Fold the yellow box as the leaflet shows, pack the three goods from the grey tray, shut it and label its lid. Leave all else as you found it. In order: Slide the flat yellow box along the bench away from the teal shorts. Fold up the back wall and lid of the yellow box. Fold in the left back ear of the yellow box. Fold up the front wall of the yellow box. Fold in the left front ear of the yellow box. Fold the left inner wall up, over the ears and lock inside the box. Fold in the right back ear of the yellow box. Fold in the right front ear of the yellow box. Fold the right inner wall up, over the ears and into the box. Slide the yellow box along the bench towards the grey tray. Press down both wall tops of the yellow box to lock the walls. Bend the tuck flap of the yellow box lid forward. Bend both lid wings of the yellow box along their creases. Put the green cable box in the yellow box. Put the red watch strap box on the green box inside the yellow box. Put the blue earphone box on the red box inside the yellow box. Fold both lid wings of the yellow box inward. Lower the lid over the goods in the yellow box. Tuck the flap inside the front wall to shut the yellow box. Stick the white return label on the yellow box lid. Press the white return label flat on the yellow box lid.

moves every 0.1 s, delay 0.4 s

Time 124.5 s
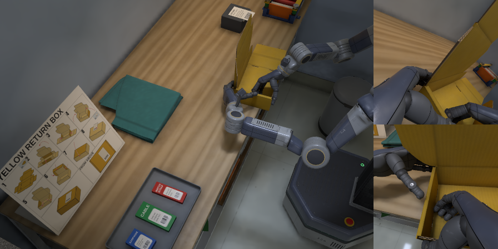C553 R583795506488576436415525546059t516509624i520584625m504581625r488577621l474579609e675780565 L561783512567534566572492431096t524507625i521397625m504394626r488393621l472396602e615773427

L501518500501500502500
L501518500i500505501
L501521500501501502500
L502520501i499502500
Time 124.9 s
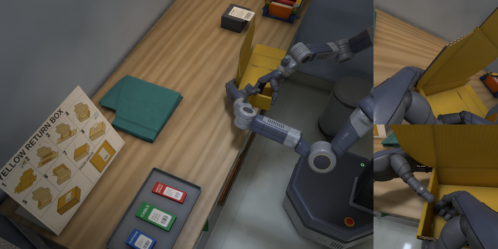C553 R583795506488576437415525546059t516509624i520584625m504581625r488577621l474579609e675780565 L563784516558534574580491441096t516512623i521402626m504394626r488393621l472396602e621778425

L503515501500500502500t480497501i499500500
Lt474496502i499501500
Lt471495502i499500500
L503510502t469494502
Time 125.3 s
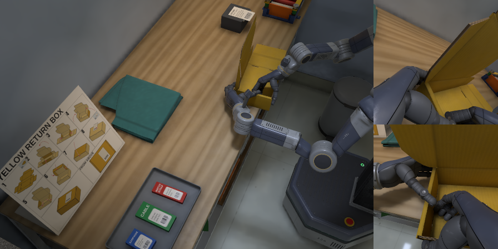C553 R583795506489577437415525546059t516509624i520584625m504581625r488577621l474579609e674780565 L563789516558533575580493441096t534515621i522405627m504394626r488393621l472396602e623780427

Lt466493502
Lt464492501i500496499
Lt462491501i501492498
Lt461491500i501491498
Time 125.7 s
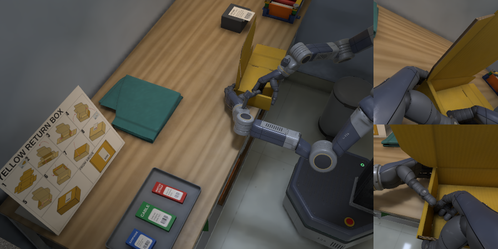C553 R583795506489577437415525546059t516509624i520584625m504581625r488577621l474579609e674780565 L563790516558533575581492441096t536516621i521404627m504394626r488393621l472396602e623780427

hold
Lt462490499
R501505498 L502512500t462490499
R503500500 L501504499501498504500
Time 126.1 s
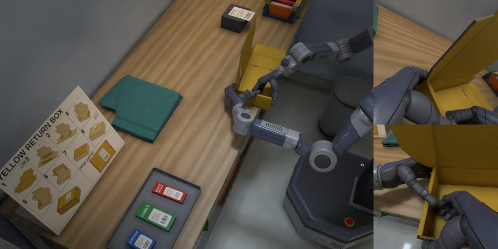C553 R583795506489577437415525546059t516509624i520584625m504581625r488577621l474579609e674780565 L563790516558533574580492441096t533515622i520400626m504394626r488393621l472396602e623779427

R504493503 L499494498501495503500t463490498
R506490509 L498486497501493503500t466490498e510504493
R508491514t500498500m500502500r500507501l500507500 L497481496501492502500t472490497
R507495510l500507500 L498486496501495502500t480491497
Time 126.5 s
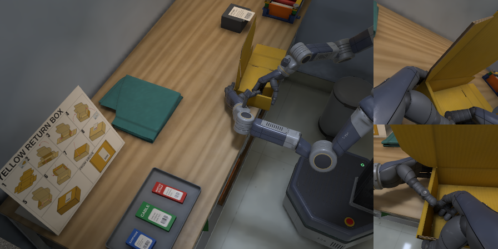C553 R584795506489577437415526546058t516510624i520585625m504581625r488577621l474579609e674780565 L563789516558533575581491442096t529514622i521395625m504394626r488393621l472396602e622779427

L500494498t493495499
R502499500 Lt501499501
L502499500501500501500t505500502
Lt507502501i500498499
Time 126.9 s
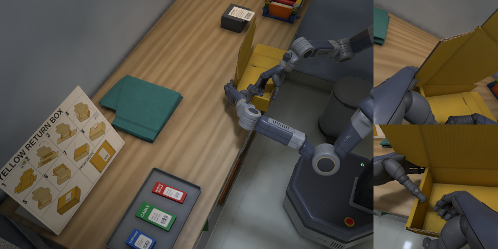C553 R586792511490576436415527546056t515512624i521584625m504582625r487580622l473583609e676780566 L561782515549535580586490451096t497507621i521395625m504394626r488393621l472396602e625780424

Lt512505501
R501499501 L500499499t515499503i500503501m500502500r500503500l500502501
R505484506 L493498484t513490502i500510500m500511499r500511500l500508504
R509466513 L485498464t508487501i500510500r500512500l500508504
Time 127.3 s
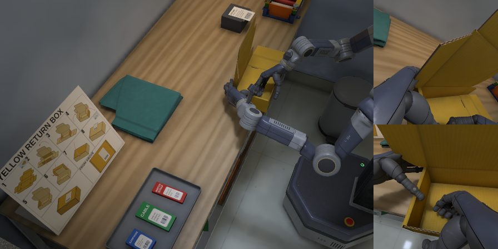C553 R586792511490576436415527545058t515510624i521584625m504583625r487584622l473586609e677781566 L561782515549534580587491451096t497506622i521395625m504394626r488393621l472396602e626781424

R511462517502498500500 L485496455i500510500m500511500r500512500
R512467518504496501500e493487516 L493493456t501500500i500499500m500502500l500505503e500493484
R512477521507494502500 L507488460t501486500i500508500m500508500r500505500l500505502
R513487522510492502500 L522484465t500499500i500503499m500504500
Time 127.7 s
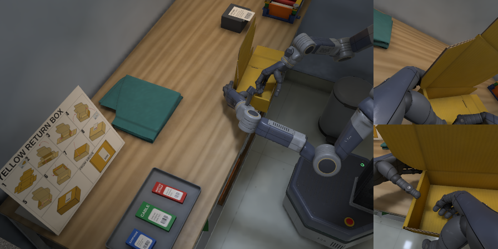C553 R588787513490576436415527545058t515510624i521584625m504583625r487584622l473586609e676780567 L559781510549534580587492451085t513502625i521403626m504400625r488400622l472400605e626780423

R513494522512491502500 L527483473499503502500
R512497522513490502500 L524486482497505505500i500498500
R512499522513489502500 L517491492495508507500
R512499523513489502500 L511495501494511509500
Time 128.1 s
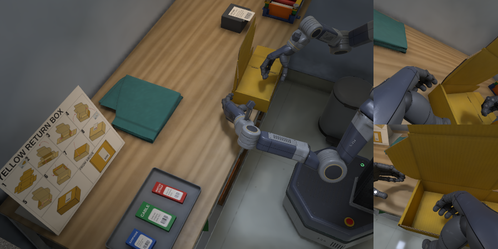C553 R592774522492581442412522542058t515510624i521584625m504583625r487584622l473586609e674775573 L558777491548534581587492451067t515492625i521411626m504409625r488409621l473409608e627779417

R512499522513490503500e510494515 L508497506493513511500
R512500522513490503500 L507498507493513512500
R514500524513489502500 L507497506493513512500
R515500526512489502500 L507497506493512512500
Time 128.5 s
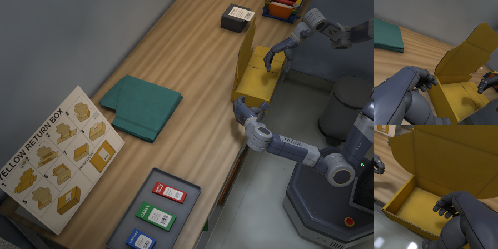C553 R598774532497591458405511530058t515510624i521584625m504583625r487584622l473586609e676773579 L567773484552543574583496444070t515495624i521410625m504410625r488410621l473412609e633780413

R517501530510489501500 L508498506492512512500e486487496
R520502534508489499500 L508498507492512512500e485487496
R522503539506490497500 L508498506493512512500
R523504541505490497500 L508498506493513512500
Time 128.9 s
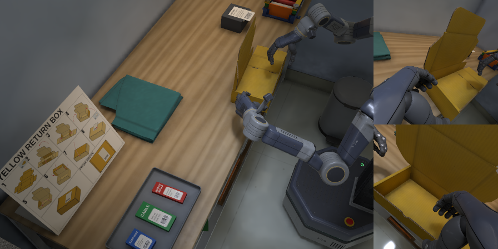C553 R603774543499597477401503516058t515510624i521584625m504583625r487584622l473586609e681771585 L570772486556560558570503429070t515495624i521410626m504410625r488410621l473412609e626775412

R523504542505489497500 L507498506493513511500
R524504542505489496500e525495510 L508498506493512511500
R524504542505489496500e523493511 L508498506493512512500
R523504542505489497500e521494509 L508498506493512512500
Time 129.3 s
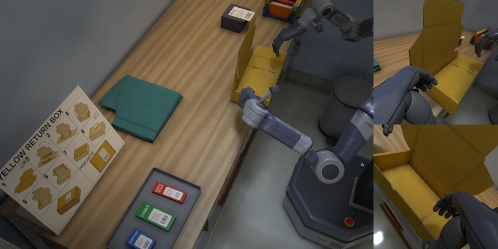C553 R612775560504599488400504500058t515510624i521584625m504583625r487584622l473586609e691771590 L573773488552575539555506416070t515495624i521410626m504410625r488410621l473412609e620770411

R523504542505489497500e519493507 L508498506494512511500
R523504541505490497500e517492507 L508499506494513511500
R516503527504493498500 L506501507496514510500
R507501510 L503502508499515509500
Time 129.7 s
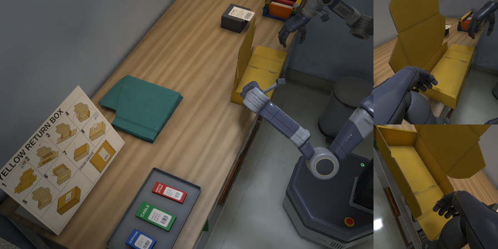C553 R622777579510599497402509484058t515510624i521584625m504583625r487584622l473586609e703770594 L575772490544588521537504407070t515495624i521410626m504410625r488410621l473412609e615765411

L501503508500516509500
L501503508501516508500
L501503508502517507500
L501503509502517508500
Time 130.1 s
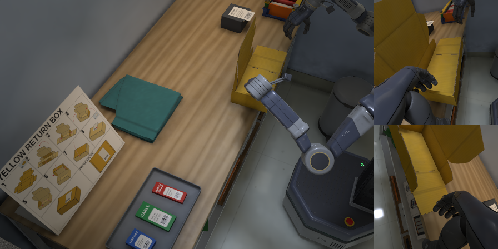C553 R630779593513599504405514472058t515510624i521584625m504583625r487584622l473586609e711768596 L577773493531595506516501401070t515495624i521410626m504410625r488410621l473412609e610761413

L501503509501516508500e492492508
L501504508501516507500e492492508
L501503508502517508500e492494509
L501504508501517508500
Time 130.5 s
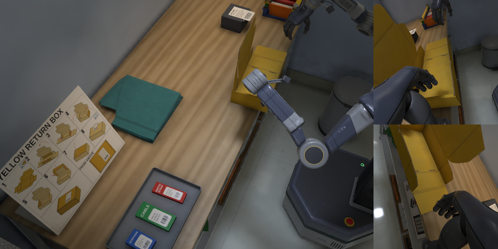C553 R630779593513599504405514472058t515510624i521584625m504583625r487584622l473586609e711767596 L577775496521598501490504401070t515495624i521410626m504410625r488410621l473412609e606759417

L501503508501516508500
L501503507501516507500
L502502504501511505500
hold
